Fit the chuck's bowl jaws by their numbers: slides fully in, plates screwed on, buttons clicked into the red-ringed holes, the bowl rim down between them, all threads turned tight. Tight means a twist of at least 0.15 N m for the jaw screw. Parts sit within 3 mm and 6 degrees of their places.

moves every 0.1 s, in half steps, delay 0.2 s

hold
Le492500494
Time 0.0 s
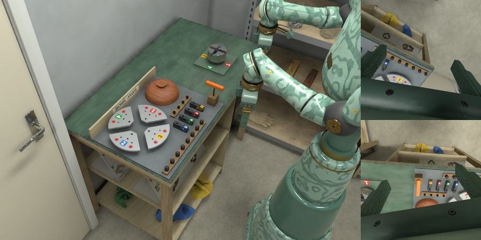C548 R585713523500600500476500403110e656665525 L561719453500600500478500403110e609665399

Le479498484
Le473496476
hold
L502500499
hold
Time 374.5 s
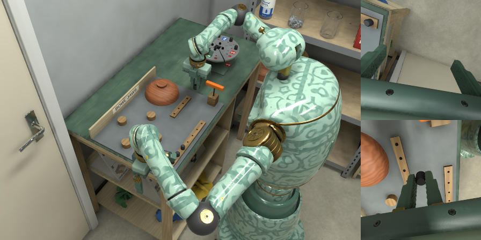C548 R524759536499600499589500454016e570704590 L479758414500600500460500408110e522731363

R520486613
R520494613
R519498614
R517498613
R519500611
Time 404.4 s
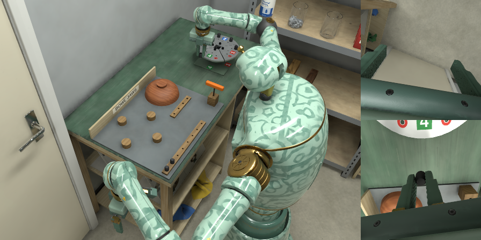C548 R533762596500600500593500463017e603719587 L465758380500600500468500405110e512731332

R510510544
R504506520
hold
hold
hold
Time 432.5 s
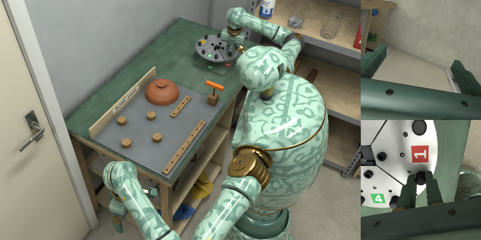C548 R571771609499600501594502467017e635731577 L465758380500600499468499405110e512731332

R501516502
R501522502
R501528502
R501532502
hold
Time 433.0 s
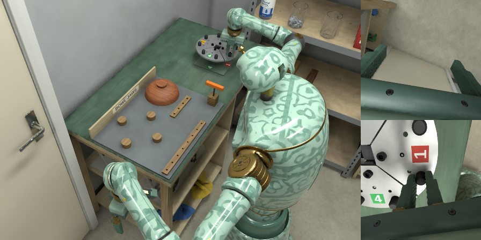C548 R571772609498600502594502467017e635731577 L465759379500600500468500405110e512731332

hold
hold
R503514503
R501504504
R499500506
R499498506
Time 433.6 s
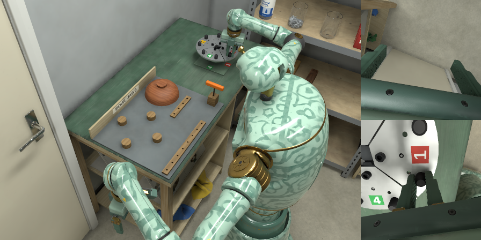C548 R571773609498600501594502467017e635731577 L465759379500600500468500405110e512731332

hold
R498496504
hold
hold
R500498503
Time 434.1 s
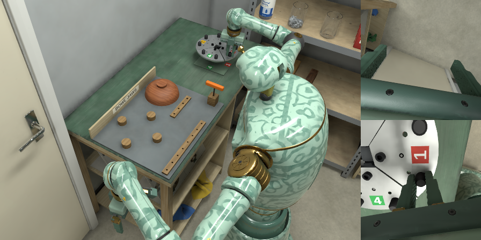C548 R571773609499600500594501467017e634730577 L465758380500600500468499405110e512731332

R500500500501500502515
hold
hold
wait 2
R500488500
R499472498
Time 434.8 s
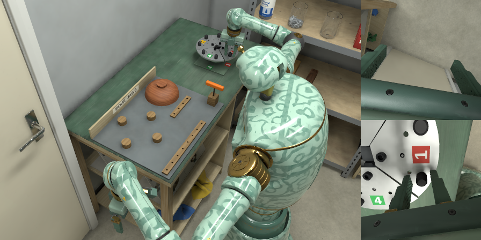C548 R570773609498600500594502467032e635731577 L465758380500600499468499405110e512731332

R483454488
R461444478
R434450464
R415466453500500500508
R406482445
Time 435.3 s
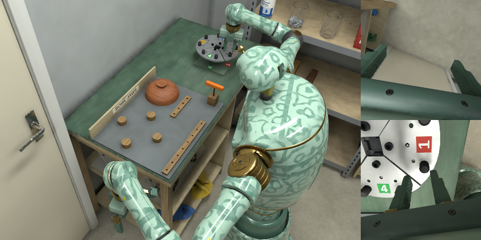C548 R567764607498600500594502467032e632727579 L465758380500600499468499405110e512731332

R405492444500500500516
R403496445
R403498445500502500519
R403500445e411466511 Le498500501
R403502445500500500508
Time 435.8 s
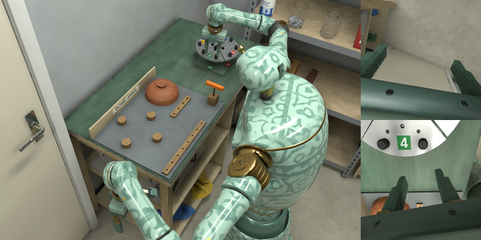C548 R543759594499600501594501467048e614719585 L465758380500600499468499405110e512731332

R403502445
R405508444498500501508
R404512447
R403516448
R404520447500500500500
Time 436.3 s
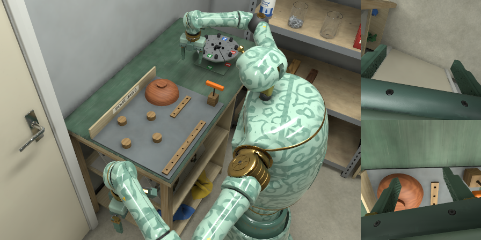C548 R518760579500600500594500467072e590711586 L465758380500600499468499405110e512731332

R407522447
R414522452e412498466
R422520458e424498464
R442514470
R465508482
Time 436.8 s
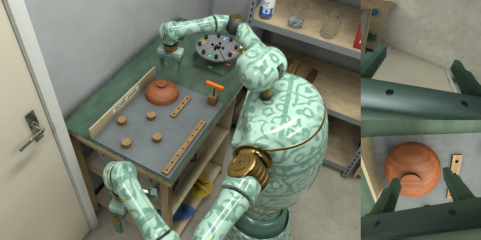C548 R492766564501600500594499466072e560710577 L465759380500600499468499405110e512731332

R485504494
hold
hold
hold
R502498499
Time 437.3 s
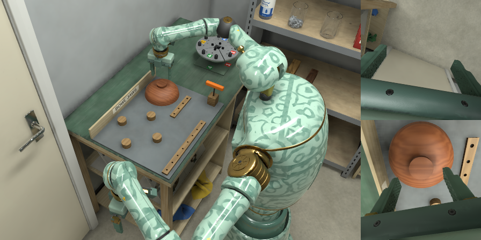C548 R485768560500600500594500466072e556710575 L465758380500600499468499405110e512731332

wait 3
R500512500
R500526500
R502542499
R502548499
R502544499
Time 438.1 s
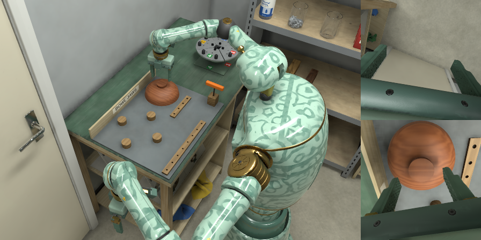C548 R485772560500600500594500466072e556712575 L465758380500600500468499405110e512731332

R502532499
R502516499
hold
hold
R500498500500500500460
